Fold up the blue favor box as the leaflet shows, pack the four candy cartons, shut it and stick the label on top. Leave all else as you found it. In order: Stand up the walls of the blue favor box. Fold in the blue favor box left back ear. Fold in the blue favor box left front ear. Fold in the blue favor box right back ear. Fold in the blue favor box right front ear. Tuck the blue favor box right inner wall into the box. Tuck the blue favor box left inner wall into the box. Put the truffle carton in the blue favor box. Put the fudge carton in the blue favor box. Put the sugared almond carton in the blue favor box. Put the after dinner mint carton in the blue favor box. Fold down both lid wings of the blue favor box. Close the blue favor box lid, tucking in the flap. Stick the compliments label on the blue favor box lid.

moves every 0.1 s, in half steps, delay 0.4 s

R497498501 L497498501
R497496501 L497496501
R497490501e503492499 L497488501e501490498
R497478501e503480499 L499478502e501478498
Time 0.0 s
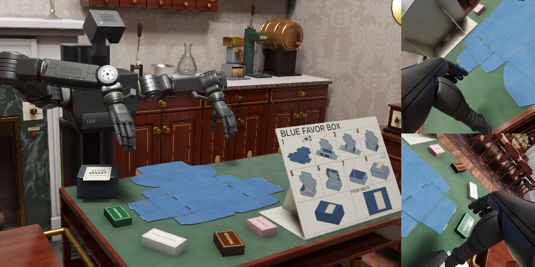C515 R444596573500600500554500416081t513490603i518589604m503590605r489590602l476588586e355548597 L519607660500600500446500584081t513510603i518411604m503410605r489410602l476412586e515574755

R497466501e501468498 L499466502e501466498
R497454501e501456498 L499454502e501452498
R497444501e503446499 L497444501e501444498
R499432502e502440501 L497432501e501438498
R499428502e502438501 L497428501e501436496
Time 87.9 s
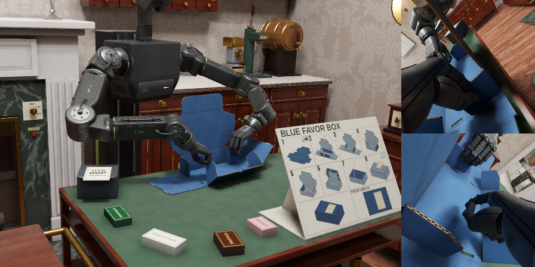C515 R501630623510599505589489545000t528565579i525587604m505534553r492532549l481532546e404588600 L533628663480597490576522561000t515465604i517455606m505457605r490459603l477460592e550576752

R504434425512492476500
R503456451509494484500
hold
Lt500474486i499520490
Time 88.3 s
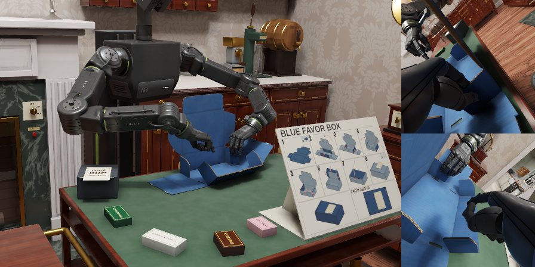C515 R502614610521597512585476548000t528565579i524592602m505534553r492532549l481532546e401582597 L533628663480597490576522561000t515465604i517455606m505457605r489459603l477460592e550576751

hold
hold
hold
Rt501501500i500502499m500500501
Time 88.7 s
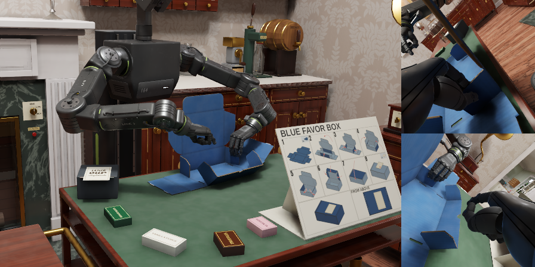C515 R502607602529594518580466549000t528565579i524592602m505534553r492532549l481532546e400581596 L533628663480597490576522561000t515465604i517455606m505457605r489459603l477460592e550576751

Rt507505498i500507497m500497513r500498505
Rt515511495i499518490m499517543r499504531l500498513
Rt517516489i498521486m499563549r496539551l494516537
Rt513517484i498520484m499591521r495581534l485555536 Lr502507496
Rt505513484m500575494r495582505l483568515
Rm500536484l489554491
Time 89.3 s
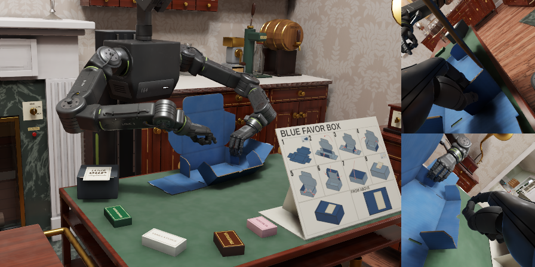C515 R502607602529594518580466549000t532568579i524596600m505531561r492530552l481531546e400581596 L533628663480597490576522561000t515465604i518455606m505457605r489459603l477460592e550576751

Rt498502498i500502497m500509493l497524485 Lt499475487
Ri500502497m500507493r499508492l501509492
R497504505509500504500t499500501l501504495
R495512511528500512500t500500501i500502497
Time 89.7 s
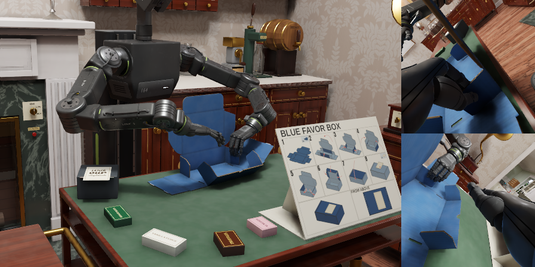C515 R502607602529594518580466549020t548586562i522619584m504619595r486609593l466588584e400581596 L533628663480597490576522561000t515465604i518455606m505457605r490459603l477460592e550576751

R493522517547500520500t500500501
R492526519561500525500
R491528520564498527500l500500501
R490530522565498528500t501500500
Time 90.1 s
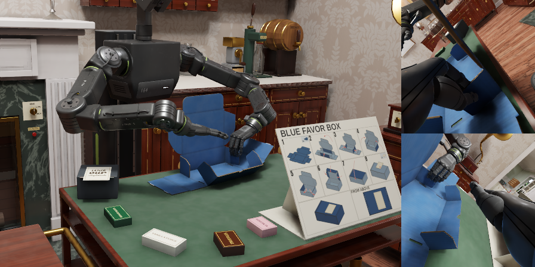C515 R502608602528594520581466548024t547587562i522619584m504628587r485621583l466602572e401581596 L533628663480597490576522561000t514465604i518455606m505457605r490459602l477460592e550576751

R490530525565498528500l501500500e536526515
R489532526565498528500t499500500e535526517
R488536528562498526500l500500499
R482544533558498525500t499500500
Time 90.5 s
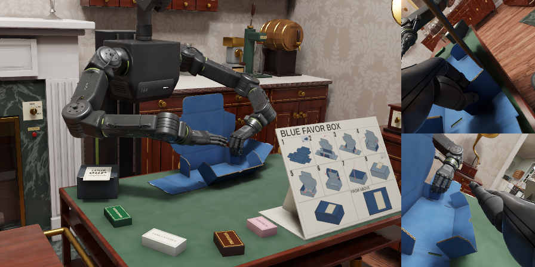C515 R501611606516586548585463537024t547587563i522619584m504629586r485621582l466603571e404584598 L533628663480597490576522561000t515465604i518455606m505457605r490459602l477460592e550576751

R478550538542500517500
R473552542520500506500l500500501
R471548541492500490500
R470544543472500473500l500501500
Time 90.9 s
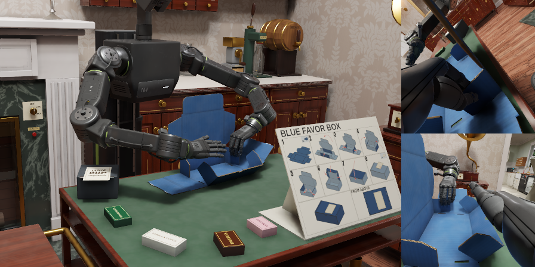C515 R499616611504566575590465526024t546587563i522619584m504629586r485621582l467603571e410589600 L533628663480597490576522561000t515465604i518455606m505457605r490459602l477460592e550575751

R471544541457500463500
R471548541450500456500
R474554538449500455500l498498502e440512519
R477558533449498455500l498497503 Lt498475487r501507496
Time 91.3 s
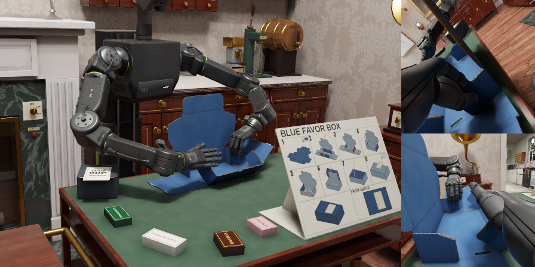C515 R495623617503558582591464522024t546587563i522619584m504629586r485621582l467604571e408594604 L533628663480597490576522561000t515465604i518455606m505457605r490459602l477460592e550575751

R483558527454500461500l497497502
R487552522463500469500
R491538513475500480500l498498502 Lr502508495
hold
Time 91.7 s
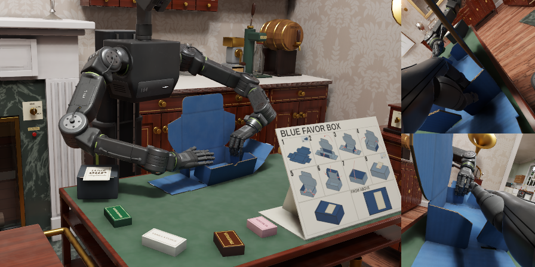C515 R491631622519575564581451533024t546587563i522619583m504629586r485621582l468605570e398596607 L533628663480597490576522561000t514465604i518455606m505457605r490460602l477460592e550575751

Rt499500500
R497516505t500500501
R497514505500500500500t500499502l501497504 Lr501507496l500501500
Rl500496505
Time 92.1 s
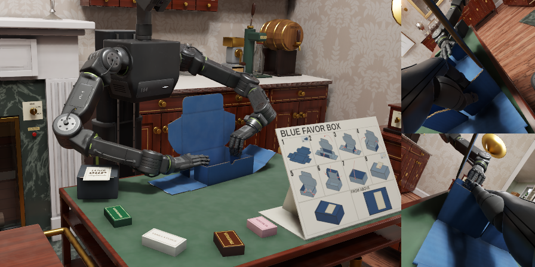C515 R490638625533581548572446543024t546588562i522619583m504629586r485621582l465604569e392598610 L533628663480597490576522561000t514466604i517456606m505457605r490460602l478460592e550575751

Rt504497503l500497503
Rt504497503l499497504
Rt505497503 Lt498475487r502508496
Rt505496504 Lt498487495i499510496m499504498r501504498
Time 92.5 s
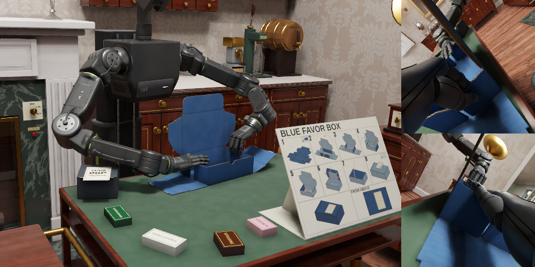C515 R490638625534582547571445544022t543590560i522619583m504629586r485621582l466604570e391598611 L533628663480597490576522561000t514466604i517456606m505457605r489460602l478461592e550575750

Rl499497503 L500502500t501500500i500501500m500501500r501500500
R501514503l499498502 L503502499t500501500i500499500m500499500r501499500l500499500
Rt504496504i501501498l499498502 L504502498499498497500t500501500i500498500m501498500r500498500l500498500
R501512503l499497503 L509500494498496496500t500501499i500496500m501497499r500497500l500497500
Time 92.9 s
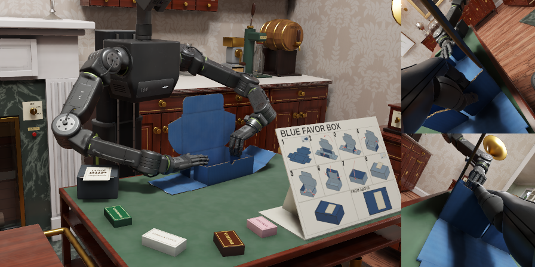C515 R490638625534581547571445544023t545589561i522619583m504629586r485621582l467604571e391598611 L533628663480597490576522561000t514466604i517456606m505457605r488460602l478461592e550575750

Rt505496504 L519498486496494495500t500502500i500497500m501497500r500497500
Rl498497503 L526496477496492495500t499509500i500492499m500491500r500486501l498486501
Rt505496503 L529496472496494495500t499514500i500488499m499489500r500483500l497474500
Rt505496503i500502497 L519496469t499517500i500484499m498486500r500482500l499470498
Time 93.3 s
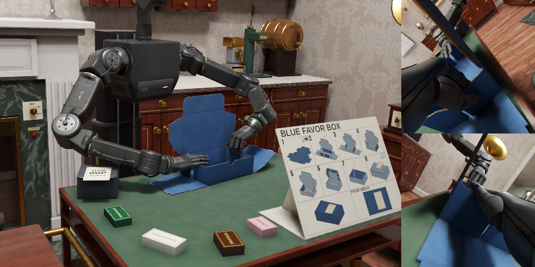C515 R490638625534581547571445544024t546588562i522619583m504629586r485621582l467603571e391598611 L533628663481598490576521561001t515468604i517453606m505455605r489459602l479460591e550576750

Rt503496504 L502496470497498498500t499511500m498488500r500488499l500481498
L486498468498498499500t499506500m499491500r501489499l500491499
Rl498499501 L476500468r500492499l499501501
Rt500498503 L473502472l499503501
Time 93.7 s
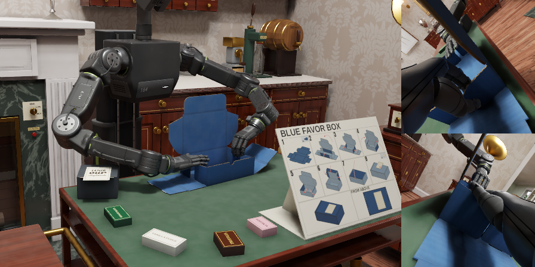C515 R490638625534581547571445544024t548587562i523619584m504629586r485621582l467602572e391598611 L537628660483598487575521563021t514478604i517444605m505446605r489444603l478442592e550576749

L479502481r500501500
Rt500498503l498499501 L485502487r500503501
Rt500498503l498499501
R499512502 L497488501r500502500
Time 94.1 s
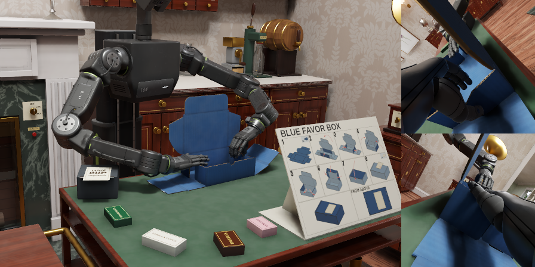C515 R490638625534581547571445544025t549586563i522618584m504629586r485621582l467602572e391598611 L535627655484598487574521564039t513487604i517434605m504435605r490431602l477429591e550576745

Rl498499501 L505466511499500502500
Rt501498503 L519442525495498504500
Rt500498503 L536428542493494507500e511466554
Rt501498502 L557432562492490509500
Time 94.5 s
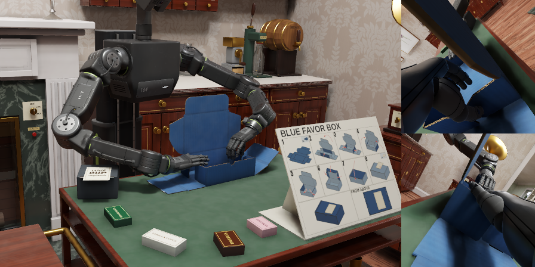C515 R490638625534581547571445544024t547587563i522618584m504629586r485621582l467603572e391598611 L533628653484598487574521564040t513487604i517434605m504435605r490433602l477432591e550577743

L576450580492484509500
L590466594492480509500
L599478600490476510500
Rt503498502 L601482604490476510500
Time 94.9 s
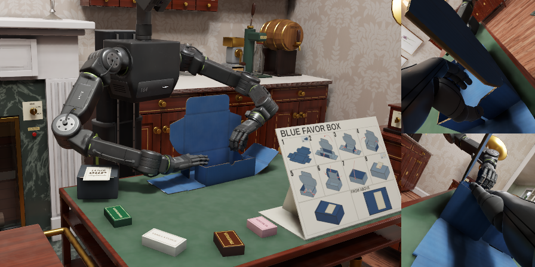C515 R490638625534581547571445544024t546587563i522618584m504629586r485621582l466604571e391598611 L536619657482597484573524564040t513487604i517434605m504434605r490434602l477432591e551574747

Rt503497502l498498502 L601486604489474509500e482482578
Rt503498502 L594508597484474513500e480490567
Rt501498503 L581544583475474519500
L560574564467476523500
